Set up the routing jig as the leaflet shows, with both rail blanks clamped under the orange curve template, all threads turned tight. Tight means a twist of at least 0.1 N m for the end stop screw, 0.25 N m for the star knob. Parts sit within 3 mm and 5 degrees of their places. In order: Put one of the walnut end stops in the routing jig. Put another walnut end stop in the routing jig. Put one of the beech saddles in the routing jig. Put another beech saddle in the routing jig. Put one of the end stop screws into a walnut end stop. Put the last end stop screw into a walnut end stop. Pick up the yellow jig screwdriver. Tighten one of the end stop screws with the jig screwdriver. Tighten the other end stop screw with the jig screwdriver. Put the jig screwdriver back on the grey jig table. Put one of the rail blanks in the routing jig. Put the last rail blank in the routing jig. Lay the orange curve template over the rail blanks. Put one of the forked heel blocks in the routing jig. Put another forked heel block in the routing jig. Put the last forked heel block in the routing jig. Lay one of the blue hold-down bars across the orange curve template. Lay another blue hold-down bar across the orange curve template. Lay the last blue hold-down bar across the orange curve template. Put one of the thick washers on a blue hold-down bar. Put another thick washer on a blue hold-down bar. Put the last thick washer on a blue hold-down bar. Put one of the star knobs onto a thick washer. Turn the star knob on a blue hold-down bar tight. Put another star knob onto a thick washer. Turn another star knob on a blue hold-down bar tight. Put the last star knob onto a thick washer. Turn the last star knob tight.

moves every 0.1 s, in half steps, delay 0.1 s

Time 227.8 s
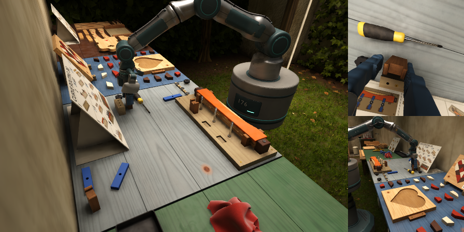C536 R451647468499600500544500410054e534537490

R504496501498500500460
R502498500498500500460
R502498502500500500460
R502498500500500500490
R504498501500500500490
R504498501500500500490
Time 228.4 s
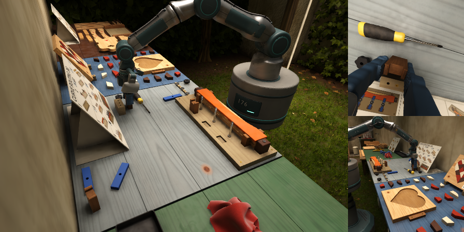C536 R451647468499600499544499410043e533537490

hold
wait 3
R506480499
R511462496
R531438487
R557434478
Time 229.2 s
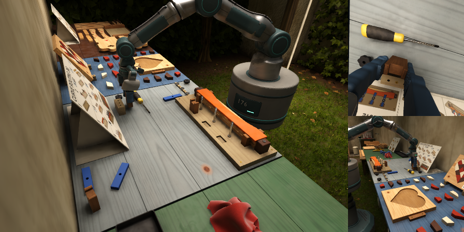C536 R452643467499600499544499410043e535535490

R586442465
R608464457
R619482451
R623492452
R623496452
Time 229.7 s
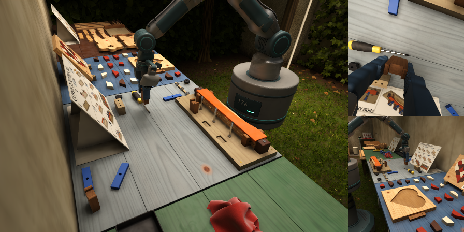C536 R473633459499600499544500410043e549516487

R623498450
R623496450
R623498450
R623496452
R623498450
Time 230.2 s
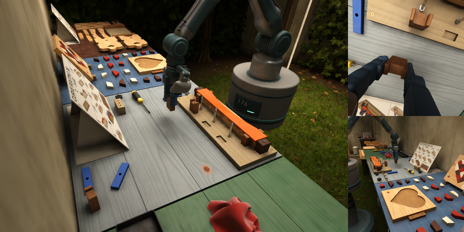C536 R506633445499600500544500410043e565503481

R623496450
R621498452
R612500456
R597504461
R571508471500498498500
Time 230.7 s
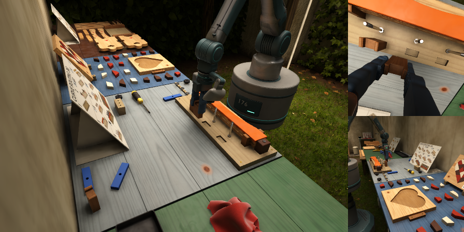C536 R536634433499600500544501410043e580496475

R544512482
R522510492
hold
hold
hold
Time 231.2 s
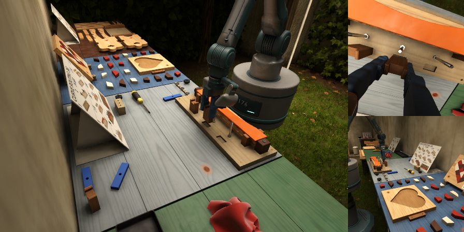C536 R544636430500600500545500410043e584496472

hold
R498512502
R498526502498500500500
R498530502
R500522502
R500516502
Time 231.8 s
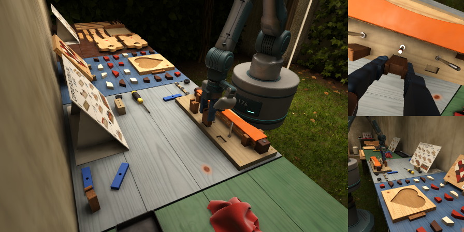C536 R543640430500600500545500411043e581498470

R502514502
hold
hold
hold
R500500502500500500511
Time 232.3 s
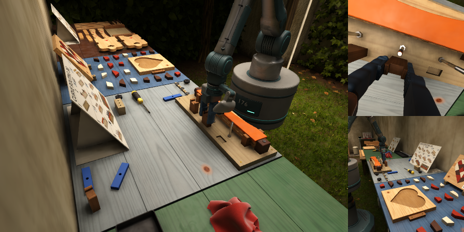C536 R543643430500600500545500410043e580499469

hold
hold
hold
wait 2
R502480498
R504460499
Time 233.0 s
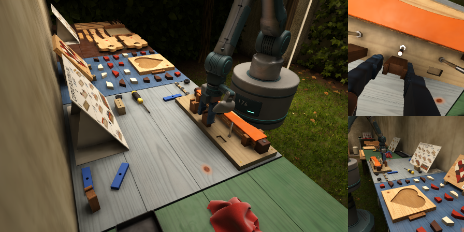C536 R543643430500600500545500410054e580500469

R504440499
R504434501
R500442502
R499458504
R499480504
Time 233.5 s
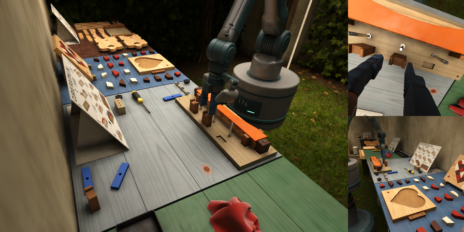C536 R543631429500600499545500410054e586493475

R502492502
hold
hold
B503503500
B512510500
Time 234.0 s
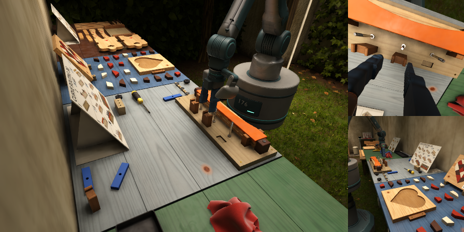C536 R543628430500600500545500410054e587493476

B525520500
B536529500
B543535500
B544536500
B540533501
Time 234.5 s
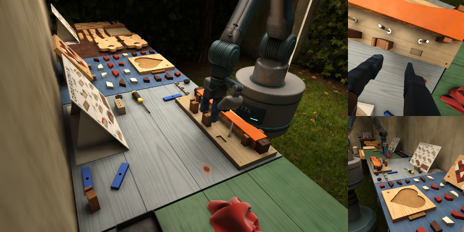C536 R542629413500600500545500410054e586493459

B530525501
B517514500
hold
hold
hold
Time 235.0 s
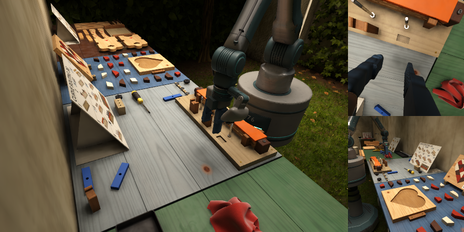C536 R542628397500600500545500411054e586492443

hold
hold
hold
R500498500500498500500
R489498496500490502500
R476498487499476506500
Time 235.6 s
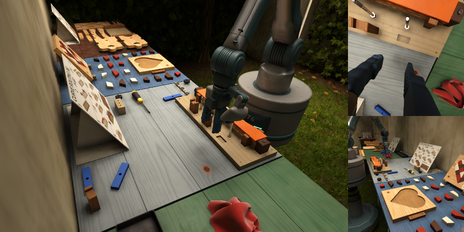C536 R542628397500600500545500411054e586493443

R452498475498456512500
R432498463499436516500
R415498455502422521500
R410498450504414523500
R406498450507412526500
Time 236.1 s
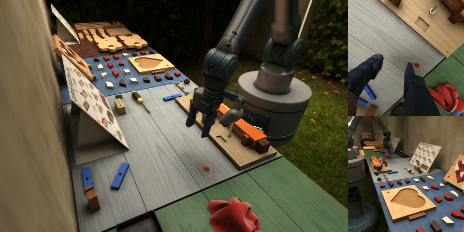C536 R529629390491600497578506437054e582496439

R406498450509412528500
R406496448513414529500
R406496448515414529500
R404496447519416530500
R404496449523416531500
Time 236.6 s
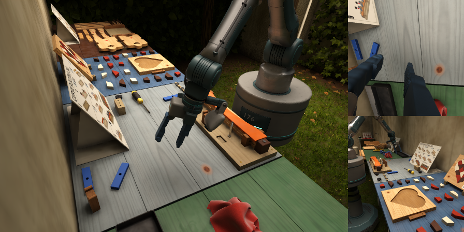C536 R505629377473596492596528509054e574504433

R404496447527418531500
R406496448529418532500
R406496448530420534500
R406494450532422535500
R406494450536424535500
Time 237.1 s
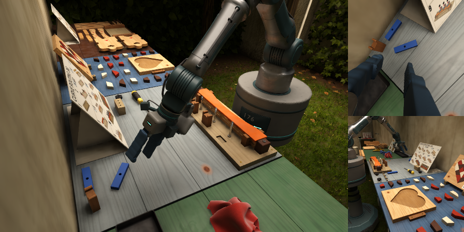C536 R480629363456589488555537575054e565516426

R406494450540424536500
R406496448544426539500
R406496448544428539500
R412498451544436537500
R421500457540444534500
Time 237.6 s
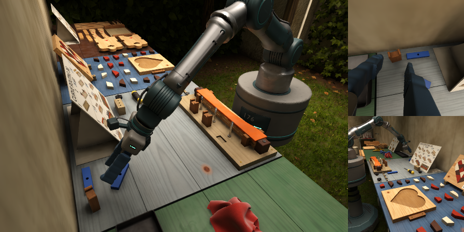C536 R456629351441579484487511599054e556532419

R443506467532458526500
R463508479521472518500
R483502491
R496498499501496504500
hold
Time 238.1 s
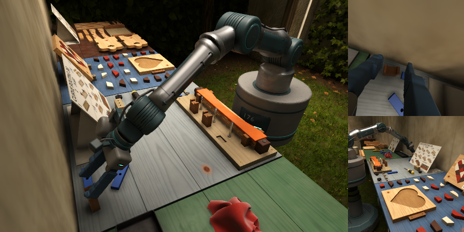C536 R443631343433572482456482588054e551547415

R504498503500500502500
R502498500
hold
R502504500
R504518501
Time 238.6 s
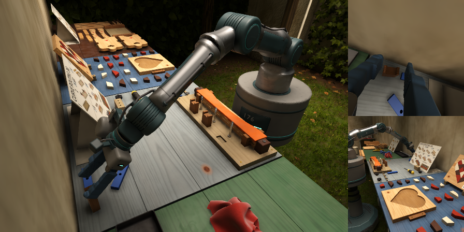C536 R442631343432571481456482588054e551547415

R504532499
R504536499
R504534501500498502500
R504532501
R504528501
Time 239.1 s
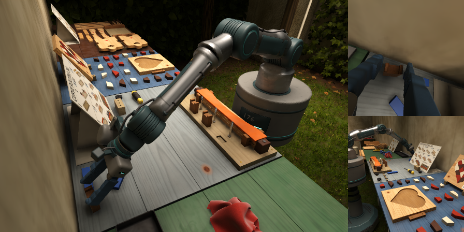C536 R443638343432571481456482588054e550551414

R504518499
R506510499
hold
hold
hold
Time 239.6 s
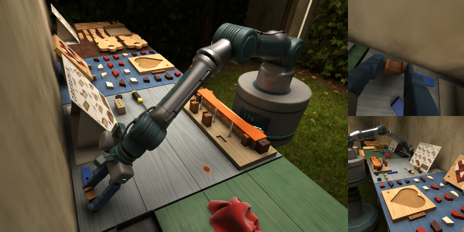C536 R443643342432570481456481588054e550554413

R504496503498500500460
R504496503498500500460
R502496502500500500460
hold
R504498503500500500490
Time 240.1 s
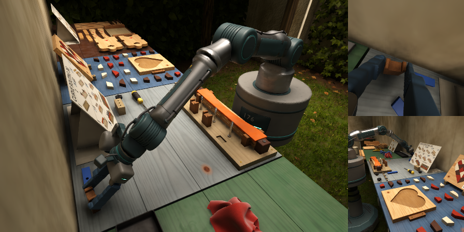C536 R443643342432571480456482588047e550554414

R504498503500500500490
R504498503500500500490
R502498502
hold
hold
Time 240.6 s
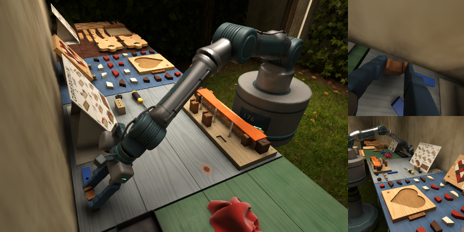C536 R443643342432571480456483588045e550554414

hold
hold
R509486506498504498500
R520472512494512491500
R546460527482528478500
R572460540470544464490
